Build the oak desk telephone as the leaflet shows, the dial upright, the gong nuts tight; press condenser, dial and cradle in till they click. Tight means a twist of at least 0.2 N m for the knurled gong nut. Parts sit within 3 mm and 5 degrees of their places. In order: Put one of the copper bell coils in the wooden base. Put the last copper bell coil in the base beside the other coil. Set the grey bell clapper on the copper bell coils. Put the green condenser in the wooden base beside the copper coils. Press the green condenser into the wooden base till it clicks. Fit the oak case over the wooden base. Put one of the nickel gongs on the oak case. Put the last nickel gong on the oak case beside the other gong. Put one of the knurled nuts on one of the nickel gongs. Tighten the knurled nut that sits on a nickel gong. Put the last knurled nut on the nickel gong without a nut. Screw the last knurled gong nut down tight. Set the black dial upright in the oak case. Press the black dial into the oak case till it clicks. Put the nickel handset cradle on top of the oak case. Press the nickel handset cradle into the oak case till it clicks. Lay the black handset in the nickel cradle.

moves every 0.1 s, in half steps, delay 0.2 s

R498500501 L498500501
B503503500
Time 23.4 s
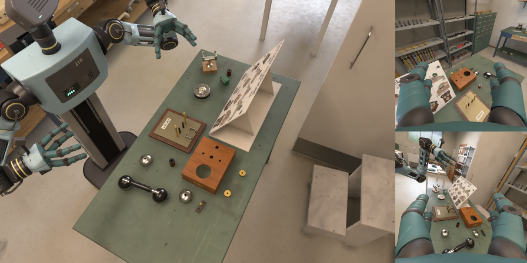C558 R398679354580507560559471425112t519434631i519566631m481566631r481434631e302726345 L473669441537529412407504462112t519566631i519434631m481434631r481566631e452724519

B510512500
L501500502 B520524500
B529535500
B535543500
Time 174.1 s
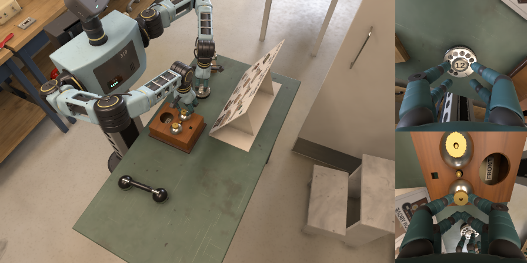C558 R476745429499600501421499561018t519483630i519517631m481505627r481494627e426672373 L491756472488599500495500400035t518525631i519475631m481475631r481525631e490690547

R503498476501658498500
R499498477500642500500
R498498480500618500500
R495498488500578500500
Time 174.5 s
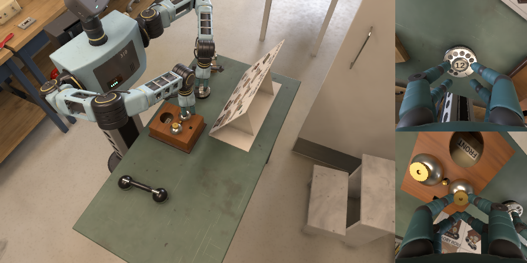C558 R478745426500600501496499600018t519483630i519517631m481505627r481494627e426669374 L491756472488599500495500400035t518525631i519475631m481475631r481525631e490690547

hold
R497498497
hold
hold
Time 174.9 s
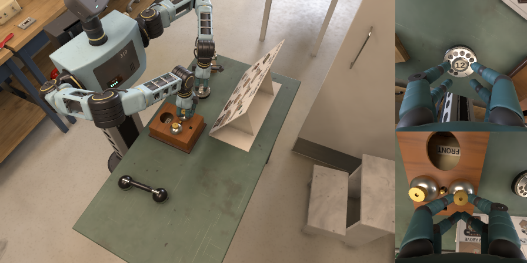C558 R477745424500600501538499592018t519482630i519517631m481505627r481494627e424666373 L491756472488599500495500400035t518525631i519475631m481475631r481525631e490690547

hold
R500498500500496500500t500508498i500487495m500493497r500507497
R499498502500486500500t500499500i500499500m500499500r500499500
R500498506500462500500t500498500i500502500m500502500r500498500
R501500511500432500500t500496500i500504500m500504500r500496500
R497500516500398500500t500494500i500507500m500512501r500489501
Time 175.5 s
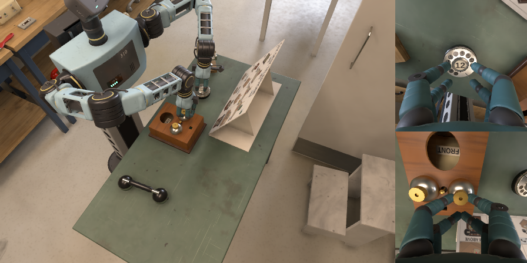C558 R478744424500600501535499594021t519481631i519518631m481506628r481493628e424667373 L491756472488599500495500400035t518525631i519475631m481475631r481525631e490690547

R496500522500370500500t500493500m500514502r500487502
R491500522500352500500t500498500i500504500m500513503r500488503
R487498523500344500500i500501500r500492502
R482500520501342498500m500505501r500495501
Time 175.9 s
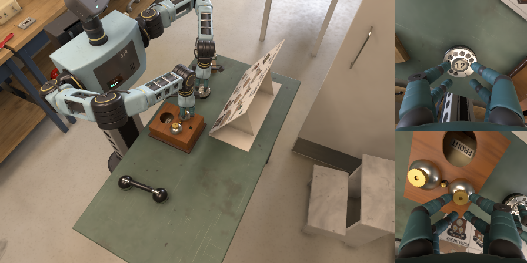C558 R478745427500600501481499598034t519474631i519524631m481517629r481483629e426670374 L491756472488599500495500400035t518525631i519475631m481475631r481525631e490690547

R478500516501342498500m500503501r500497501
R476500511501342498500
R473498507500340500500
R472498502500340500500
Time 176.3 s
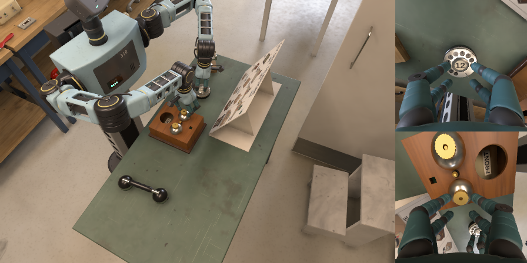C558 R475745430499600501413499550033t519475631i519525631m481524631r481477631e426673373 L491756472488599500495500400035t518525631i519475631m481475631r481525631e490690547

R472498496500340500500
R473500492500340500500
R477500487500342500500e489508480
R480500482500342500500
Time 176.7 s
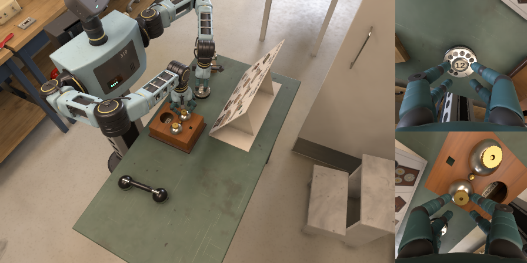C558 R472745430499600500406499466033t519475631i519525631m481524631r481476631e425676370 L491756472488599500495500400035t518525631i519475631m481475631r481525631e490690547

R484500478500342500500
R489498476500340500500
R493498475500340500500
R499498475500340500500
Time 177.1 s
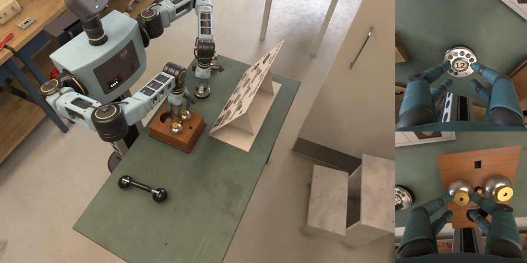C558 R469745428500600499455499411033t519475631i519525631m481524631r481476631e424677368 L491756472488599500495500400035t518525631i519475631m481475631r481525631e490690547

R505500476500340500500
R510500480500340500500
R514500481500340500500
R517498484500340500500
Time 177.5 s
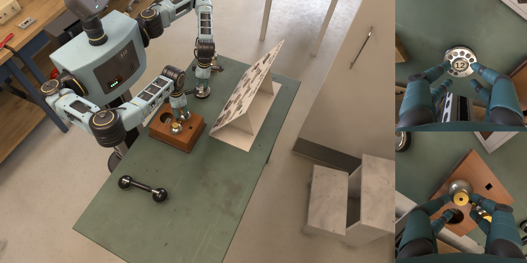C558 R469745424500600499539499408033t519475631i519525631m481524631r481476631e422679364 L491756472488599500495500400035t518525631i519475631m481475631r481525631e490690547

R520498489500340500500
R522498496500340500500
R521500500500344500500
R518500503500360500500
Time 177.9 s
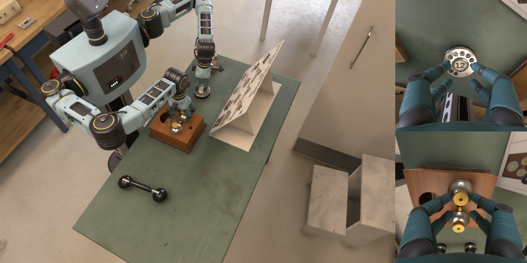C558 R472745421500600500596500471033t519475631i519525631m481524631r481476631e422682364 L491756472488599500495500400035t518525631i519475631m481475631r481525631e490690547

R513500504500384500500
R509498505500422500500
hold
hold
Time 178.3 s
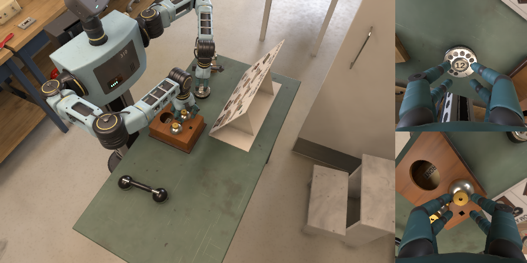C558 R476745422500600500585500552033t519475631i519525631m481524631r481476631e424684366 L491756472488599500495500400035t518525631i519475631m481475631r481525631e490690547

hold
hold
hold
R496500499501502498500t500510500i500489500m500495500r500505500
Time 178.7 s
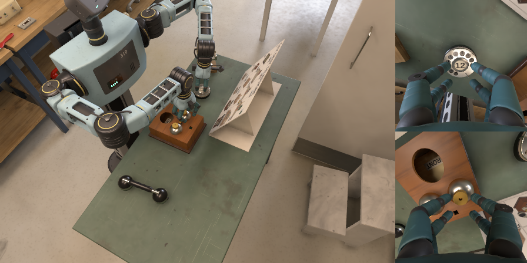C558 R476745422500600500578500563033t519475631i519525631m481524631r481476631e424684366 L491756472488599500495500400035t518525631i519475631m481475631r481525631e490690547

R496498499501504498500
R496498499501508498500t500505500i500495500m500495500r500505500
R496498499500514500500t500499500m500495500r500505500
R492500498500534500500m500495500r500505500e497492497
R489500497500556500500t500505499i500494498m500496499r500504499
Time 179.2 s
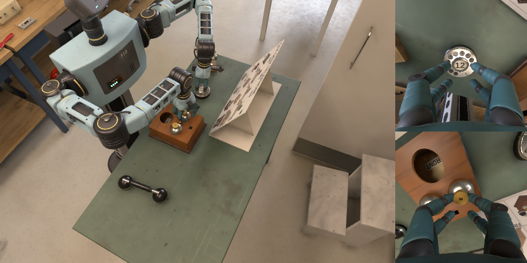C558 R476744422501600500580499560022t519481632i519519632m481519631r481481631e424684366 L491756472488599500495500400035t518525631i519475631m481475631r481525631e490690547

R483500495500592500500t500512496i500485494m500488495r500512495
R476498495500624500500t500517494i500477490m500481491r500519491
R473498498500646500500t500518492i500475488m500481490r500519490
R472498502500656500500i500474488m500487493r500513493
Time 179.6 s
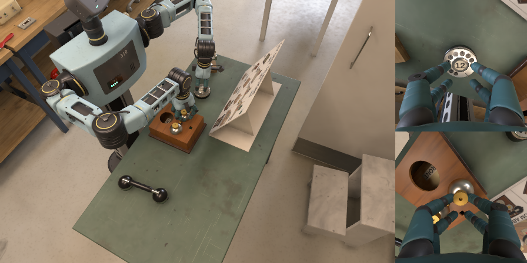C558 R474745421501600500598500522019t519482631i519517631m481508628r481492628e423682365 L491756472488599500495500400035t518525631i519475631m481475631r481525631e490690547

R474498509500660500500t500517493
R475498513500660500500m500489495r500511495
R480498519500662500500e501484504
R483498522500662500500e507482512
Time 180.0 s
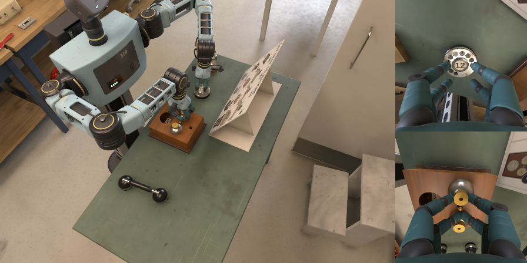C558 R471745422500600499587499450018t519483631i519517631m481506626r481494626e422681364 L491756472488599500495500400035t518525631i519475631m481475631r481525631e489690547

R489498524500662500500
R494498525501660498500
R499498525501660498500
R505498525501660498500
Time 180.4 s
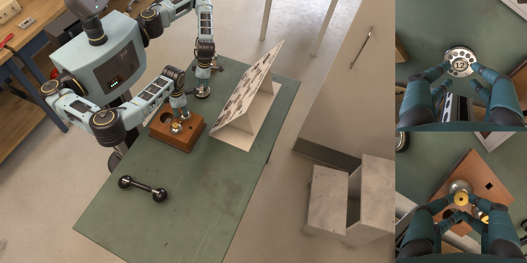C558 R469745425499600499517499401018t519483631i519517631m481506627r481494627e423678365 L491756472488599500495500400035t518525631i519475631m481475631r481525631e489690547

R510498522500662500500
R515498519500662500500
R518498516500662500500
R520498510501660498500
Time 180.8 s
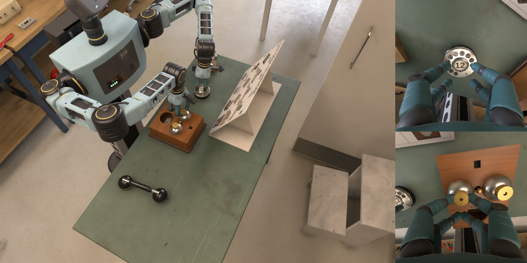C558 R470745429499600499435499424018t519483630i519517631m481506627r481494627e424677368 L491756472488599500495500400035t518525631i519475631m481475631r481525631e490690547

R522498504501660498500e508482521
R523498501500660500500
R523498494500662500500
R520498489500662500500
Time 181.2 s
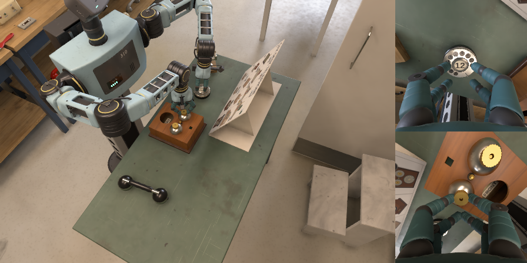C558 R473745430499600500400499501018t519483630i519517631m481506627r481494627e426675371 L491756472488599500495500400035t518525631i519475631m481475631r481525631e490690547

R517498484498662499500
R512498481498660499500
R507498477498660499500
R503498476500658500500
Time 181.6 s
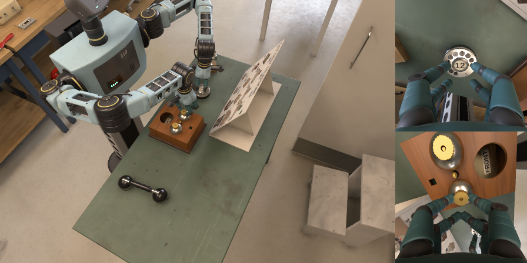C558 R477745428499600501446499584018t519483631i519517631m481506627r481494627e426671374 L491756472488599500495500400035t518525631i519475631m481475631r481525631e489690547

R498498479500642500500
R497498482500618500500
R495498488498578499500
hold
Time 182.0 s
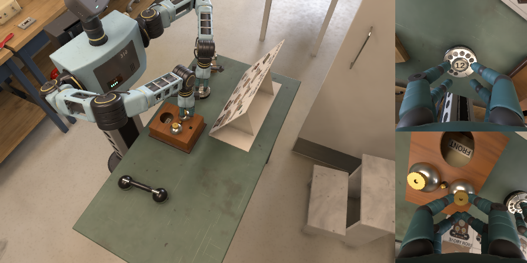C558 R478745425500600501514499599018t519483631i519517631m481506627r481494627e425669373 L491756472488599500495500400035t518525631i519475631m481475631r481525631e489690547

hold
R498498499500506500500
hold
hold
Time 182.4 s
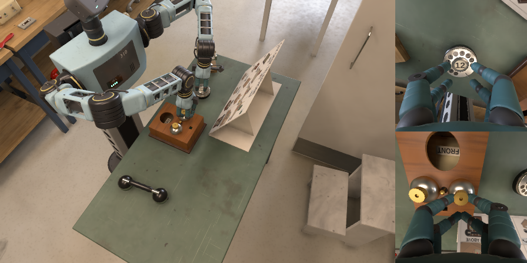C558 R477745424500600500539500592018t519483631i519517631m481506627r481494627e424667373 L491756472488599500495500400035t518525631i519475631m481475631r481525631e489690547

hold
R499498502500494500500t500508497i500486495m500494497r500506497
R499498504500484500500t500501500i500501500m500499500r500499500
R500498506500460500500t500498500i500502500m500502500r500498500
R501498511500432500500t500497500i500504500m500504500r500496500
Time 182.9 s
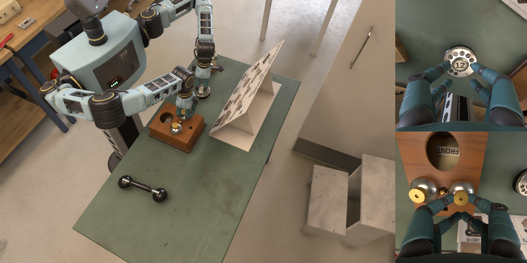C558 R477745424500600501539499592019t519482631i519517631m481506627r481494627e424667373 L491756472488599500495500400035t518525631i519475631m481475631r481525631e489690547

R499500516500398500500t500493500i500507500m500511502r500490502
R496500522500370500500t500493500i500506500m500513503r500487503
R491500522501352498500t500495500i500503500m500512503r500488503
R487500521501344498500t499500500m500509502r500491502
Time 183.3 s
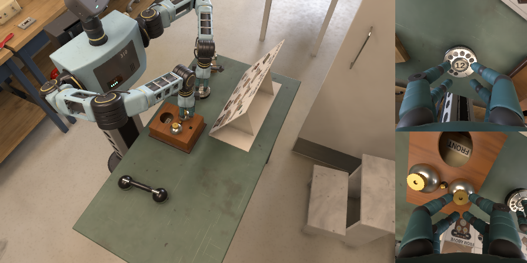C558 R478745426500600501501499600030t519477631i519523631m481512628r481487628e425669373 L491756472488599500495500400035t518525631i519475631m481475631r481525631e490690547

R482498520500342500500t500502500
R478498516500342500500m500504501
R475498513500342500500
R473500507500340500500r500499500
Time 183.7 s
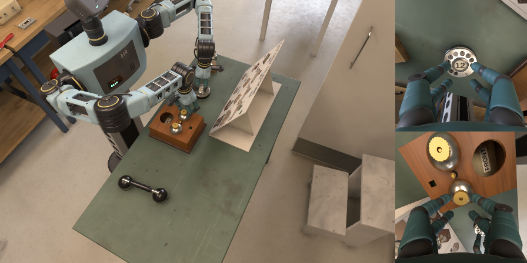C558 R476745429499600500426499568033t518475631i519524631m481523631r481477631e426672373 L491756472488599500495500400035t518525631i519475631m481475631r481525631e490690547

R472500502500340500500
R472500496500340500500r500499500
R473500492500340500500
R477498487500342500500e489508480
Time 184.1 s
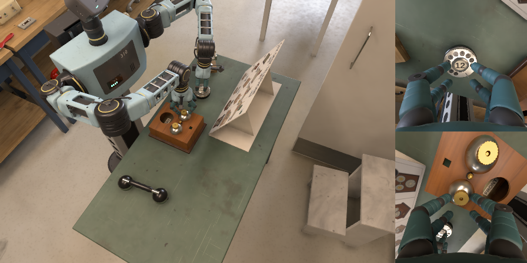C558 R473745430499600500401499487033t519476631i519524631m481524631r481476631e426675372 L491756472488599500495500400035t518525631i519475631m481475631r481525631e490690547

R480498482500342500500e489508480
R484498478500342500500e487506479
R489500476500340500500
R493500475500340500500
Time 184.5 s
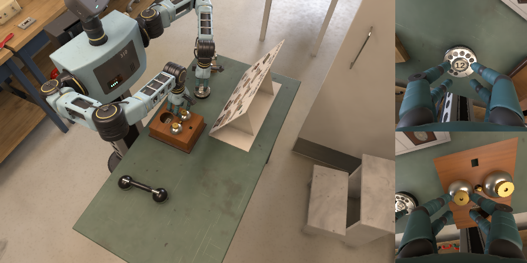C558 R469745428500600499455499411033t519476631i519524631m481524631r481476631e424677368 L491756472488599500495500400035t518525631i519475631m481475631r481525631e490690547

R499500475500340500500
R505498476500340500500
R509498478500340500500
R514498481500340500500
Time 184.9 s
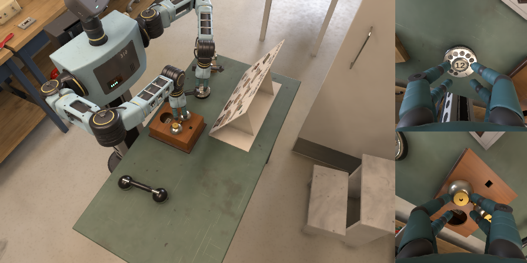C558 R469745424500600499529499404033t519476631i519524631m481524631r481476631e422679365 L491756472488599500495500400035t518525631i519475631m481475631r481525631e490690547

R517500484500340500500
R520500489500340500500
R522500496500340500500
R523498501500344500500
